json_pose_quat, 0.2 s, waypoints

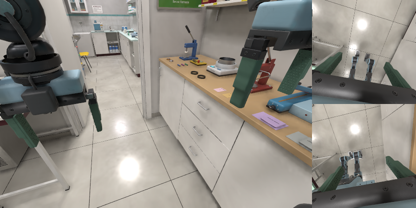R 332 -277 1190, 0 0 -100, 0 -100 0, 110. L 469 65 1095, 0 0 -100, 0 -100 0, 110. Base. Head -21 32. Camera 211 -32 1293, 79 -31 -53, -36 -93 0
{"right": {"position": [0.332, -0.277, 1.190], "rotation": [0.000, 1.000, 0.000, 0.000], "gripper": 0.110}, "left": {"position": [0.469, 0.065, 1.095], "rotation": [0.000, 1.000, 0.000, 0.000], "gripper": 0.110}, "base": [0.000, 0.000, 0.000], "head": [-0.373, 0.563]}

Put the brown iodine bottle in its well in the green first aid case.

{"right": {"position": [0.331, -0.278, 1.190], "rotation": [0.000, 1.000, 0.001, 0.000]}, "left": {"position": [0.468, 0.064, 1.095]}, "base": [0.057, 0.001, 0.006]}
